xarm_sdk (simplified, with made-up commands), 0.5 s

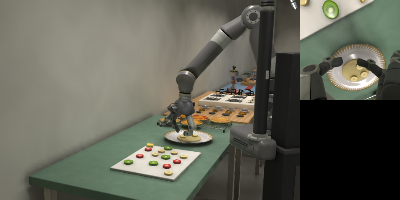R 324 331 57, 9 3 -100, 94 33 9, 37, tips 0 -32 158, 30 123 158, 0 29 160, -30 125 157. Base. Camera -1219 970 510, 94 -29 -17, -29 -96 1
arm.set_servo_cartesian([324.4, 330.9, 57.5, 174.6, -0.1, 109.4])
arm.set_gripper_position(208)
arm.move_thumb(0.0, -31.5, 158.0)
arm.move_index(30.3, 123.1, 158.5)
arm.move_middle(0.0, 29.0, 160.3)
arm.move_ring(-30.3, 124.6, 156.8)
base.move(0.0, 0.0, 0.0)

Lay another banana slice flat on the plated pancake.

arm.set_servo_cartesian([214.7, 391.6, 57.0, 176.1, 0.0, 128.6])
arm.set_gripper_position(210)
arm.move_thumb(0.0, -30.8, 158.1)
arm.move_index(30.3, 125.8, 155.9)
arm.move_middle(0.0, 29.4, 160.2)
arm.move_ring(-30.3, 124.4, 157.0)
